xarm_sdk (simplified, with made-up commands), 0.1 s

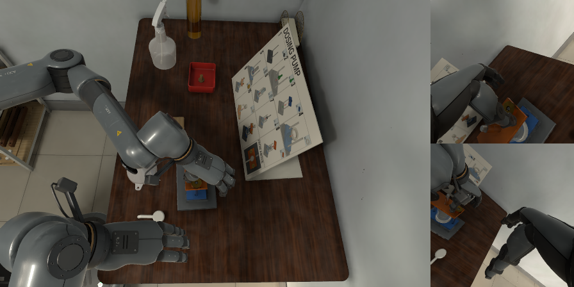R 484 -127 284, 5 -2 -100, 98 -18 6, 96, tips 17 -13 122, 29 103 124, 6 107 125, -18 107 121. L 628 -5 163, -1 1 -100, -86 51 1, 76, tips 17 0 123, 28 -92 125, 6 -93 125, -17 -93 121. Camera 555 -217 844, 17 42 -89, 96 -27 5
right.set_servo_cartesian([484.2, -127.1, 283.8, 176.7, 0.6, 79.5])
right.set_gripper_position(850)
right.move_thumb(16.6, -13.0, 121.8)
right.move_index(28.8, 103.3, 124.4)
right.move_middle(5.6, 107.1, 124.8)
right.move_ring(-18.0, 107.0, 121.2)
left.set_servo_cartesian([628.5, -5.2, 163.2, 179.2, 0.3, -120.4])
left.set_gripper_position(673)
left.move_thumb(16.6, 0.3, 123.3)
left.move_index(27.7, -91.8, 124.6)
left.move_middle(5.6, -92.6, 124.7)
left.move_ring(-16.7, -92.7, 121.4)

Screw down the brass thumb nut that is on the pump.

right.set_servo_cartesian([483.8, -126.0, 284.2, 176.7, 0.6, 79.5])
right.move_thumb(16.8, -12.7, 121.9)
right.move_index(29.0, 106.2, 123.2)
right.move_middle(5.6, 106.9, 124.7)
right.move_ring(-18.2, 106.9, 121.2)
left.set_servo_cartesian([651.9, -0.9, 164.0, 179.5, 0.4, -120.4])
left.set_gripper_position(661)
left.move_thumb(16.4, -1.0, 123.4)
left.move_index(28.2, -91.9, 124.6)
left.move_middle(5.6, -92.8, 124.7)
left.move_ring(-16.6, -92.9, 121.4)
